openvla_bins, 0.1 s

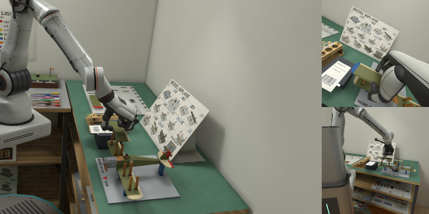R -179 100 1387, -23 82 53, 93 1 37, 27, tips 23 34 157, 23 100 159, 9 64 89, -15 61 80, -31 59 73. Base. Camera 793, 16 -91 -38

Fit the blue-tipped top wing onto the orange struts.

128 135 127 128 129 127 23 128 128 128 128 128 128 128 128 128 128 128 128 128 128 128 128 128 128
